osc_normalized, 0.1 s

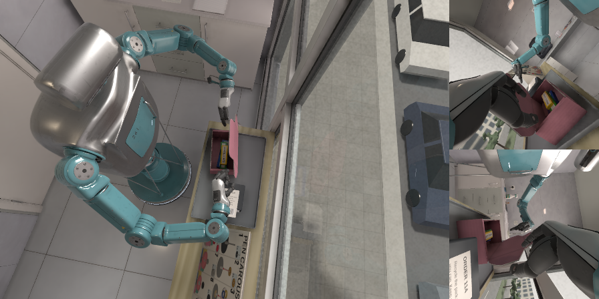R 520 -126 169, 40 68 -61, -55 71 43, 29, tips 15 16 124, 15 76 125, 6 43 74. L 455 138 145, 24 -48 -84, -1 87 -50, 30, tips 15 -16 125, 15 -78 125, 6 -43 74. Base. Camera 513 -334 1082, -4 33 -94, 98 18 3

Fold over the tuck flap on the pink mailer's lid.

[0.000, 0.000, 0.000, 0.000, 0.000, 0.000, 0.38, 0.000, 0.000, 0.000, 0.000, 0.000, 0.000, 0.000, 0.000, 0.000, 0.029, 0.026, 0.018, -0.011, -0.087, -0.071, 0.38, 0.000, 0.000, 0.000, 0.000, 0.000, 0.000, 0.000, 0.000, 0.000, 0.000, 0.000, 0.000]
